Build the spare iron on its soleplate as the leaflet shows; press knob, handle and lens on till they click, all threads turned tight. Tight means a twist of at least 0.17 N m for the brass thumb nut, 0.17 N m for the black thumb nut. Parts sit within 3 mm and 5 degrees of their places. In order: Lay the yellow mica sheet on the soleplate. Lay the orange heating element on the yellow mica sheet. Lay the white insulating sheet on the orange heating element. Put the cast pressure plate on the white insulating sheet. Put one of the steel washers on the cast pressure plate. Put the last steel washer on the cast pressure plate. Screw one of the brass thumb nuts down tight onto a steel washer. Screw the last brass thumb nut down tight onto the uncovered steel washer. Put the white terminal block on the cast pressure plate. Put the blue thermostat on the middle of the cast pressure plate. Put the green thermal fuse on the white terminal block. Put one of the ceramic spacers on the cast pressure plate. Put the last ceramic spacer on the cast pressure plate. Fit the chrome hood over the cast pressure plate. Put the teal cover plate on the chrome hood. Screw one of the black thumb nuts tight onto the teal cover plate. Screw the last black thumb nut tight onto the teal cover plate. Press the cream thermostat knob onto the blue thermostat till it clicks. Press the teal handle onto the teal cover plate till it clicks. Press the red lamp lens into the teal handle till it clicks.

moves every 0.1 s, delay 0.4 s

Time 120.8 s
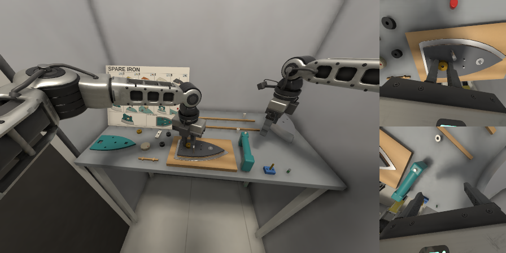C537 R578578345500600500572500570100e605515279 L500594337500600500587501450021e436525308

L500502500499557499500e498504500
L500502500499554499500
L500502500499541500500
L500502500500527500500
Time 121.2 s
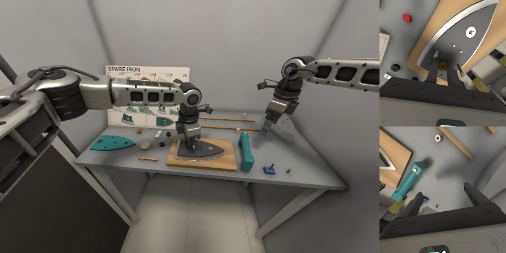C537 R578578345500600500572500570100e605515279 L500594337499600500521500402021e436527308

L500502500500520500500
L500502500500519500500e500500500
L500502500499519500500
L500502500499521500500
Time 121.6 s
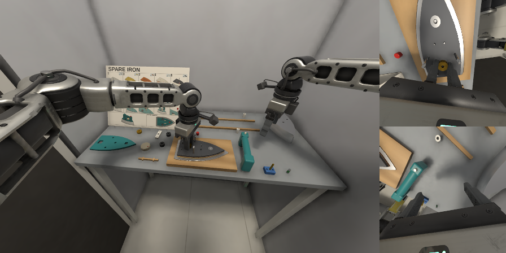C537 R578578345500600500572500570100e605515279 L500594337500600500449500414021e436528308

L500502500500533500500e500501500
L500502500500548500500
L500502500499555500500
L500502500499556500500e501501500
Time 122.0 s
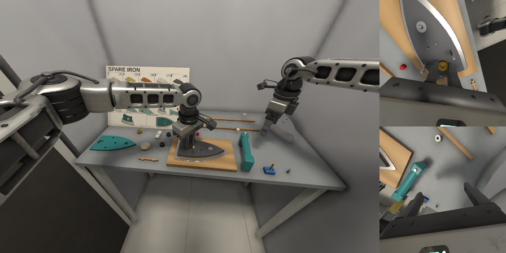C537 R578578345500600500572500570100e605515279 L500594337500600500426500432021e435529308

L500502500499557500500
L500502500500555500500
L500502500500542500500
L500500500500487500500e500500500
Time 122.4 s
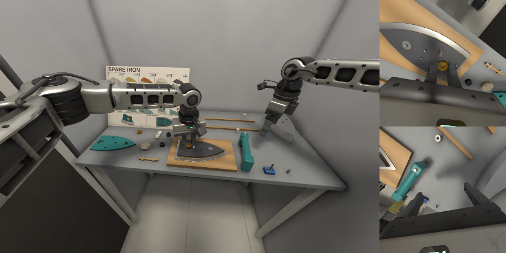C537 R578578345500600500572500570100e605515279 L500594337500600500401500489021e435530308

hold
hold
hold
hold
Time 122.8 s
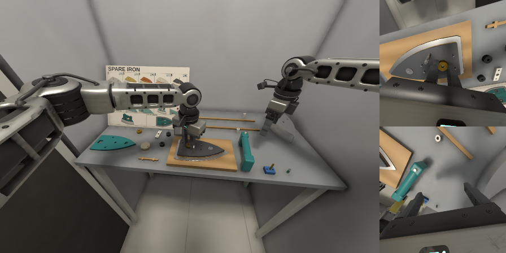C537 R578578345500600500572500570100e605515279 L500594337499600500418499558021e435530308

L500500500500507500500
L500501500500514500500
L500501500500519500500
L500501500500521500500
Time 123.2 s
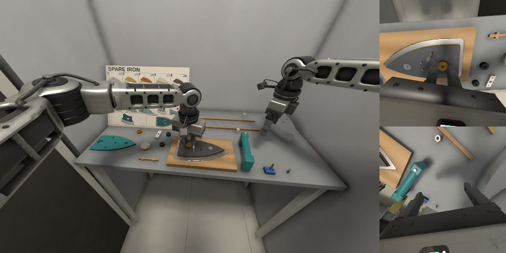C537 R578578345500600500572500570100e605515279 L500594337499600500407499538021e435530308

L500502500500521500500
L500502500500519500500e501498500
L500502500500513500500
hold
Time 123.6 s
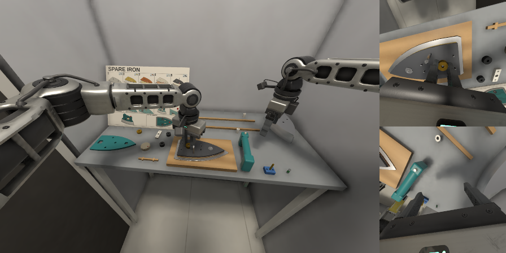C537 R578578345500600500572500570100e605515279 L500594337500600500416500555022e435530308

hold
hold
L500502500500502501510
L500502500500502501509
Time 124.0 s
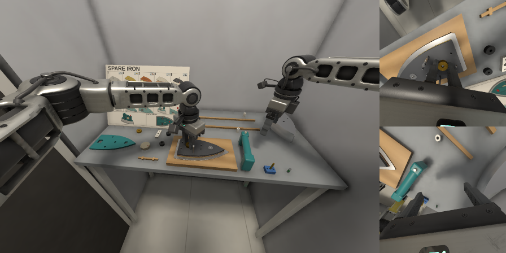C537 R578577345500600500572500570100e605515279 L500593337500600500429500570022e435529308

hold
hold
L500499500
L500494500
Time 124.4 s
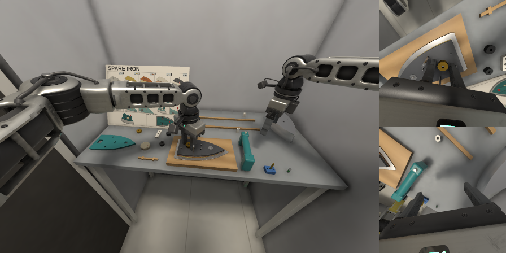C537 R578577345500600500572500570100e605515279 L500594337499600500430499571032e435529308

L499488500500499500500
L495482502500493500500
L490480505500485500500
L483486509500476500500
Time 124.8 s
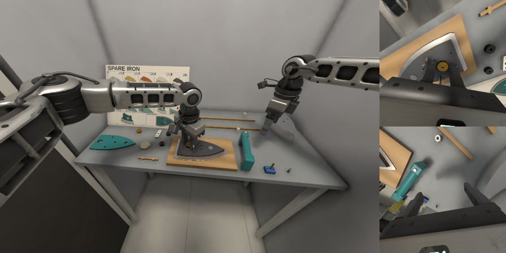C537 R578577345500600500572500570100e605515279 L500594337499600500430499572031e436529308

L477494511500468500500
L474499513500463500500e483497496
L474501513500462500500e484497496
L475502513500462500500e485500496
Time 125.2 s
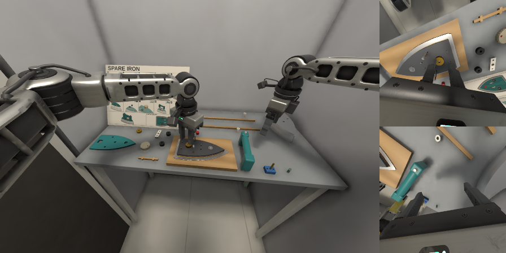C537 R578577345500600500572500570100e605515279 L497586339499600500420499560031e434526308

L474503513500462500500e486500496
L474502513500462500500e486498495
L474501513500462500500
L475501513500462500500
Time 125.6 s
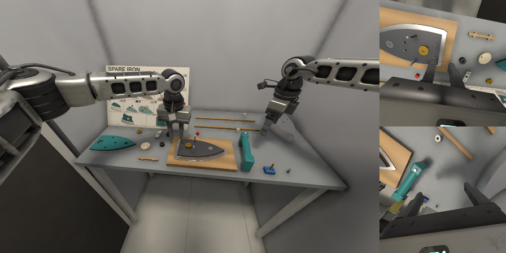C537 R578578345500600500572500570100e605515279 L487586344500600500401500510031e427526306

R500500500 L474502513500462501500
L474502513500462501500
L474502512500462500500e490500496
L474501513500463500500e492497496
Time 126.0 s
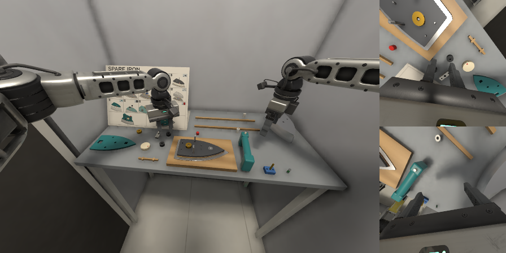C537 R578578345500600500572500570100e605515279 L475587350500600499411500455031e421525304

L474501513501463500500
L475502513500462501500
L474502513500462501500
L475502513500462500500
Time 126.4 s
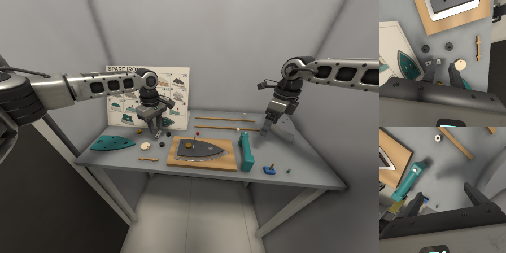C537 R578578345500600500572500570100e605515279 L464588355500600499449500414031e416527303

L474501513500462500500
L474502513500462500500e498500499
L475504512500464501500e500500500
L478507511500468501500e501502500
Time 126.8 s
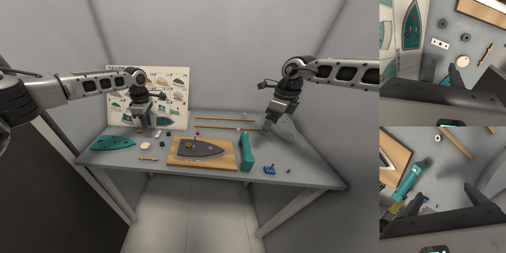C537 R578578345500600500572500570100e605515279 L453588361500600500503500400031e414526301

L482511509500474500500
L489513506501484500500
L496512502501493500500
L499507500
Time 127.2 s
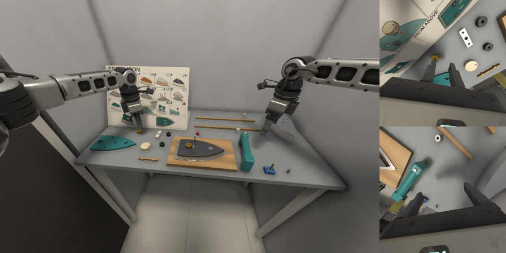C537 R578578345500600500572500570100e605515279 L442590366500600499555500416031e413527301

L500503500
hold
hold
hold
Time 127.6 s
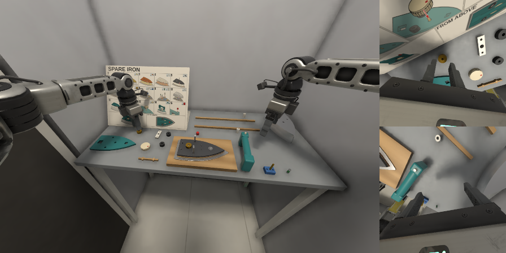C537 R578578345500600500572500570100e605515279 L438595368500600500571500429031e413530301

L500504501500500500509
L500509501
L501514501
L501516502
L501514501
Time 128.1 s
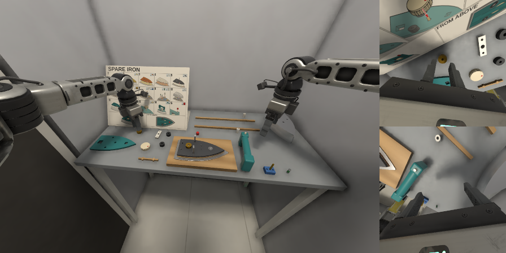C537 R578578345500600500572500570100e605515279 L438595368500600500571500429031e413530301

L500509500
L500504500
hold
hold
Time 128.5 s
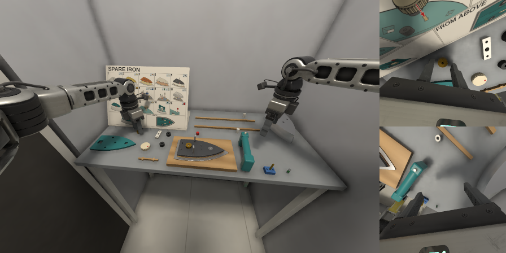C537 R578578345500600500572500570100e605515279 L438601369500600500571500429040e414533302

hold
hold
L500501500499500500479
hold
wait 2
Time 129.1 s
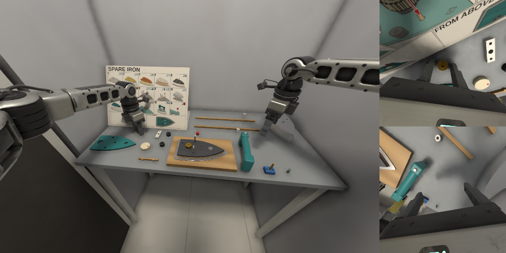C537 R578578345500600500572500570100e605515279 L438603369500600500571500429040e415534302

L501498499
L502492499500499500500
L508486497500494500500
L518483493500486500500
L527483489500480500500e501485500
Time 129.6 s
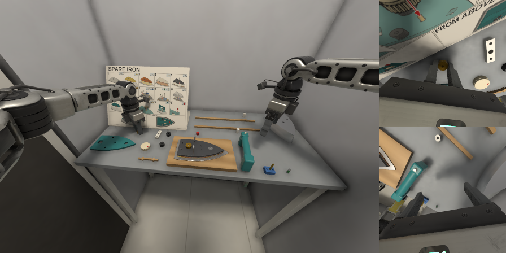C537 R578578345500600500572500570100e605515279 L438603369500600500571500429023e415534302

L533485487500476500500
L537487485500472500500
L540487484500469500500
L542486483500468500500
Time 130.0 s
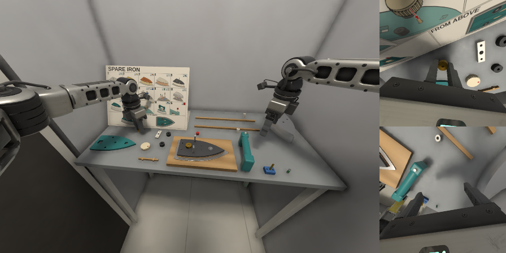C537 R578578345500600500572500570100e605515279 L442598367500600500577500437023e414532302

L544486483500467500500e516488505
L543486483500467500500e518487505
L543486483500467500500e520489505
L543486483499467500500e523489505
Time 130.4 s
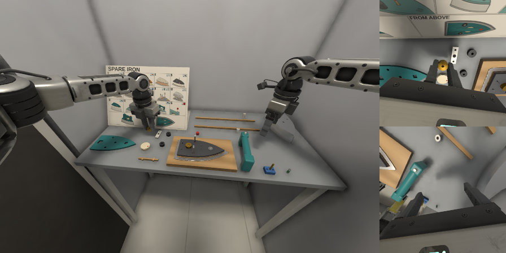C537 R578578345500600500572500570100e605515279 L458592361500600500596500472023e417527303

L543486483499467500500e525488504
L543487483500467500500e526488503
L543487483500467500500
L543486483500467500500
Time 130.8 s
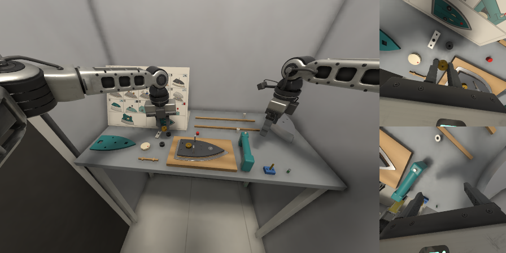C537 R578578345500600500572500570100e605515279 L476586354500600500598500520023e424522305

L543486483500467500500
L543489483501468500500
L542493483501468500500e533490497
L538503485500471499500
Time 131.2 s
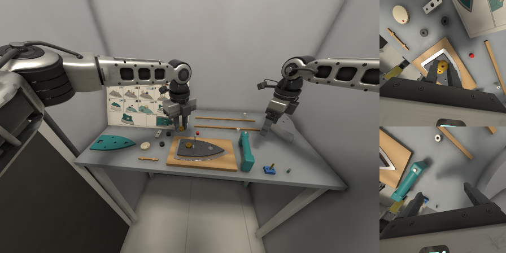C537 R578578345500600500572500570100e605515279 L495580346499600500577501563023e436516307

L530517488500477499500
L519524492500485500500
L509521496500493500500
L502513499
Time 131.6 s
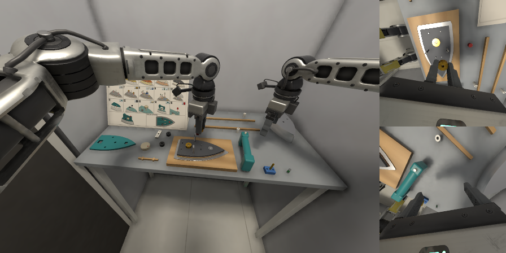C537 R578578345500600500572500570100e605515279 L513575339499600500540500592022e450513306

L499506501
hold
L500500500
hold
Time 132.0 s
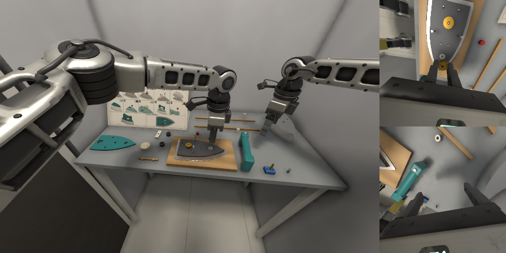C537 R578578345500600500572500570100e605515279 L523583335500600500516500599022e458516306

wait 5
L500506500
L499512499
L499516499
L500516500500499500500
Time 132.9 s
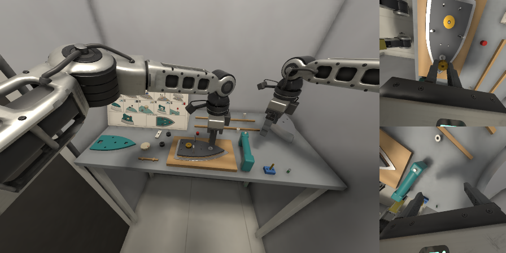C537 R578578345500600500572500570100e605515279 L523585335500600500516500599022e458517307

L500513500
L500509500
hold
hold
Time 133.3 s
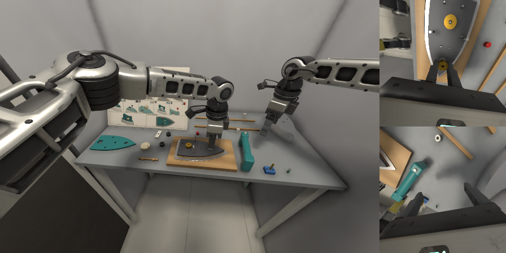C537 R578578345500600500572500570100e605515279 L522590335500600500516500599022e458519307

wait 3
L500501500500522500500e501500500
L500501500500545500500
L500501500500554500500
L500501500500555500500e499505501
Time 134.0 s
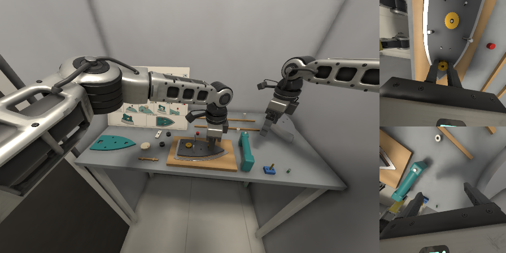C537 R578578345500600500572500570100e605515279 L522593335500600500516500599022e458522307

L500501501500555500500
L500501501500554500500
L500501501499554499500e499504501
L500501501499554499500
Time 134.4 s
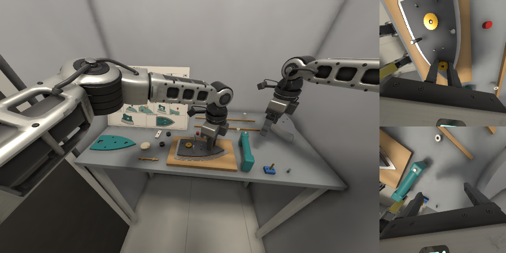C537 R578578345500600500572500570100e605515279 L522593335500600500562500578022e458523308

L501501501500554500500
L501501501500554500500e500504500
L501501501500555499500
L501501501500555499500
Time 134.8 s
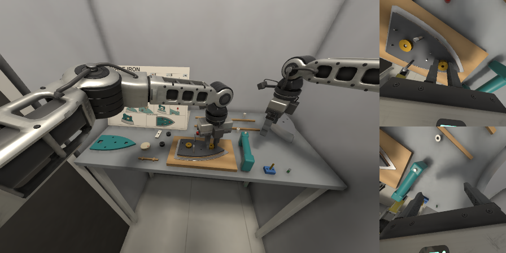C537 R578578345500600500572500570100e605515279 L522593335500600500600500510022e457525308

L501501501500554499500e501503501
L501501500500554499500
L501501500500554499500
L501501500500554500500
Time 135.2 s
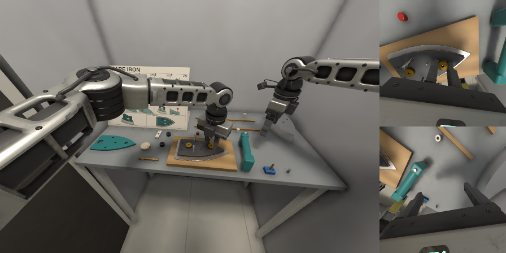C537 R578578345500600500572500570100e605515279 L522593335499600500576500435022e457526308

L501501500500554500500e501502500
L501501500499554499500
L501501500499555499500
L501501500500555500500e501501500
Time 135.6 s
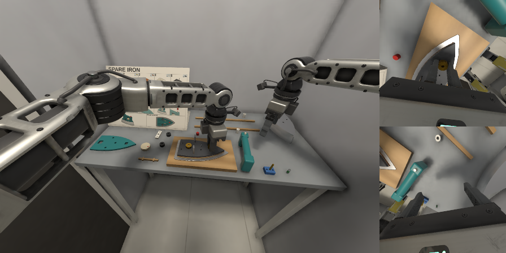C537 R578578345500600500572500570100e605515279 L522593335500600500507500400022e456528308

L501501500500554500500
L501501500499554499500
L501501500499554499500e499502500
L501501500500554500500
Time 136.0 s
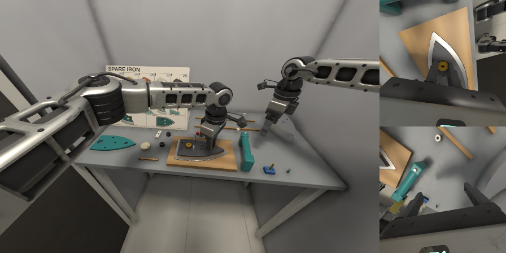C537 R578578345500600500572500570100e605515279 L522593335500600500433500426022e456530309

L501501500500554500500
L500501500500554499500
L500501500499554499500e498502500
L500501500499551500500
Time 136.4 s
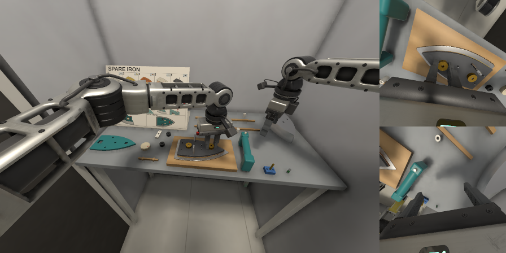C537 R578578345500600500572500570100e605515279 L522593335500600500400500496022e456530309

L500501500500532500500
L500501500500512500500
hold
hold
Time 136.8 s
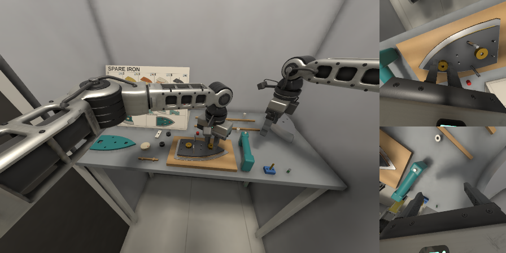C537 R578578345500600500572500570100e605515279 L522593335500600500427500569022e456531309

L500501500500476500509
L500501500500453500500e501496500
L500501500500444500500
L500499500501444500500
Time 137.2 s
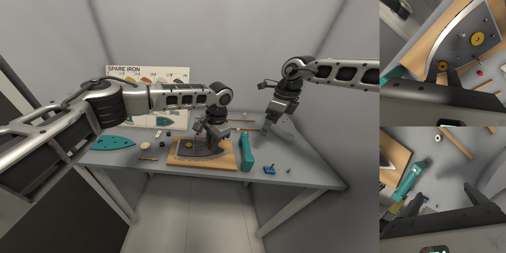C537 R578578345500600500572500570100e605515279 L522593335499600500450500587022e456531309

L500500500500444500500
L500500500500443500500e501496500
L500500500500443501500
L500499500500444501500
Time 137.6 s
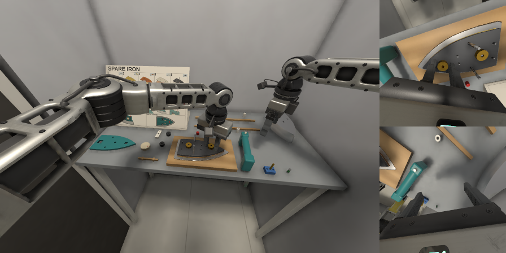C537 R578578345500600500572500570100e605515279 L522593335500600500413500549031e456530308

L500500500500444500500e500498500
L500500500501443500500
L500500500500443500500
L500500500500444500500e501497500
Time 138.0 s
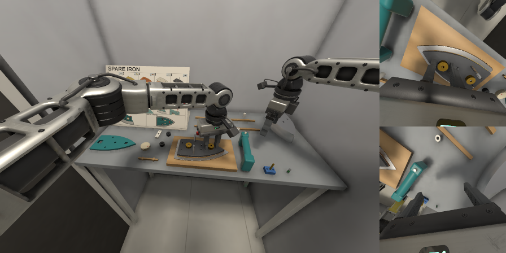C537 R578578345500600500572500570100e605515279 L522593335500600500405500468031e456530308

L500500500500444501500
L500500500500444501500e502494499
L500501500500443500500
L500500500500443500500
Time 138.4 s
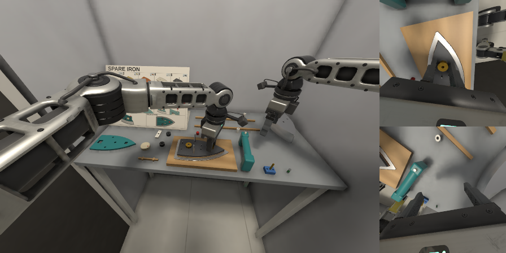C537 R578578345500600500572500570100e605515279 L522593335500600500460500408031e456529308

L500500500500444500500e502496500
L500500500500444500500
L500499500500444500500
L500500500500443500500e500494499
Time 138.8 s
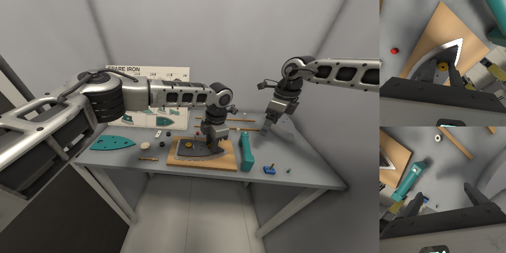C537 R578578345500600500572500570100e605515279 L522593335500600500541500409031e457527308

L500500500500443501500
L500500500500444501500
L500500500500444500500
L500500500501444500500e500494499
